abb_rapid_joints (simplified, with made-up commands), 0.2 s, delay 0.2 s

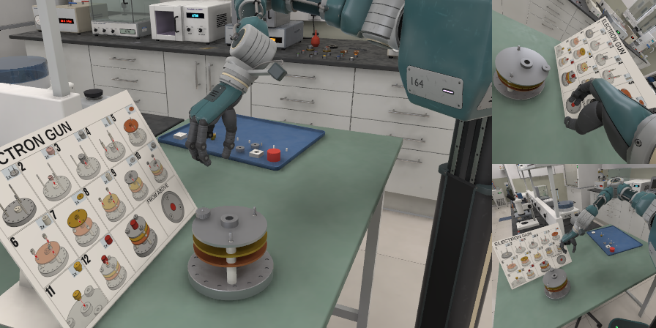R joints 113 61 -123 129 54 -56 72, 484 -157 160, 0 1 -100, 99 16 1, 32, tips 15 23 124, 24 70 126, 6 70 125, -10 40 66, -21 39 60. Torso joints 748. Base. Camera 805 635 523, -40 -82 -41, -90 44 -1
MoveAbsJ [113.0,60.8,-123.3,128.7,53.5,-55.7,72.4], v10, fine, tool0;
g_MoveTo 32.1;
Set_thumb [14.9,23.2,124.5];
Set_index [23.6,70.0,125.5];
Set_middle [6.4,70.5,125.4];
Set_ring [-9.7,40.4,65.6];
Set_little [-21.4,39.0,59.6];
Set_torso [748.3];
Set_base [0.0,0.0,0.0];

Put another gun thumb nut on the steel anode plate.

MoveAbsJ [115.8,86.9,-123.2,130.8,71.9,-48.3,23.6], v600, fine, tool0;
Set_thumb [15.6,23.8,124.5];
Set_index [23.6,69.9,125.6];
Set_middle [6.2,70.3,125.3];
Set_ring [-9.7,40.4,65.8];
Set_little [-20.9,39.0,59.0];
Set_base [-0.2,0.0,0.0];
